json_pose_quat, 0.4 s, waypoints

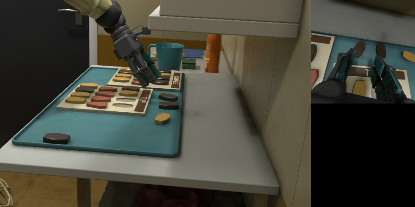R 830 5 76, 60 -1 -80, -2 -100 0, 47. Camera 1108 -1147 390, -20 93 -32, 97 23 5
{"arm": {"position": [0.830, 0.005, 0.076], "rotation": [0.001, 0.948, -0.010, 0.318], "gripper": 0.047}}

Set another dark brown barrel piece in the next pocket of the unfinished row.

{"arm": {"position": [0.882, 0.019, 0.068], "rotation": [0.037, 0.923, -0.085, 0.374]}}
